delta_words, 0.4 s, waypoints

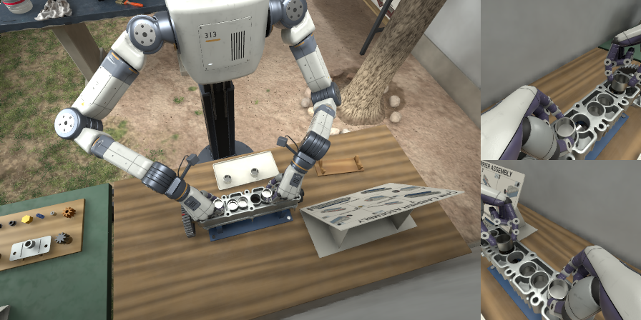R -66 767 264, 40 87 30, 59 0 -81, 17, tips 15 23 124, 15 67 125, 7 45 63, -10 43 56, -22 42 51. L 103 767 304, -50 86 7, 14 0 99, 16, tips 15 -25 124, 15 -69 125, 7 -45 63, -11 -43 56, -22 -42 51. Base. Camera 950, 1 87 49, 100 -1 0

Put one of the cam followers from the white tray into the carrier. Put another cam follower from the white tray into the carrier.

R right 1 down 4 close 15t500514497i502488496m500500500r500499500l501499500 L left 1 down 5 away 2 tipaway 0 close 15t501486497i502514497m500501501r500500500l500500500 B500500500
